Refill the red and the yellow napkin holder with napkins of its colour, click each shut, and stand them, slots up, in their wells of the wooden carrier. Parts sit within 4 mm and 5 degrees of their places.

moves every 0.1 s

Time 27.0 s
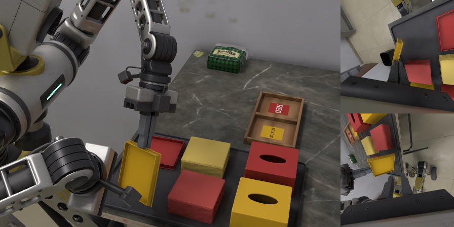C533 R472650413517579559478562425020e396625358 L485655453485590459568540561002e473574538

L500513500510461516500e501501490
L500514500508469513500e500500489
L500515500504482507500
L500515500502492503500
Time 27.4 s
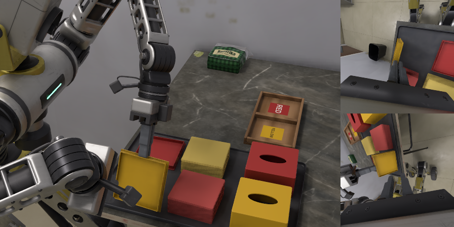C533 R472650413517579559478562425020e396624358 L485660453486591462535541584002e473574534

L500511500
L500505500500500500518
hold
L500501500500500500500
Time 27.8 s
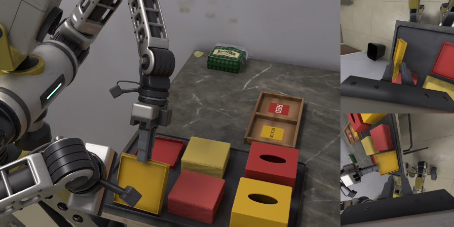C533 R472650413517579559478562425020e396624358 L485663453486591462533540585020e474575532

hold
hold
hold
L500500500493500502500
L500500500487500505500
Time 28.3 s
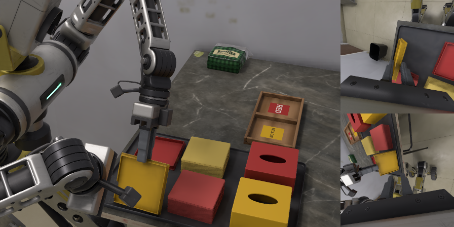C533 R472650413517578560478562425020e396624358 L485663453484589456532546583020e475575534

L500502501488500505500
L500505501492500503500
L501507505495500502500
L504510511495500502500
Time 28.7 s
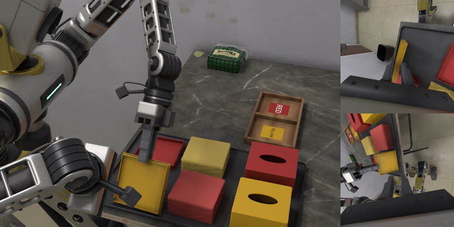C533 R472650413517579559478562425020e396624358 L486665455480582447530557577020e482581542

L507515516491500503500
L508519520487500505500
L507524520489500504500
L506527518494500502500
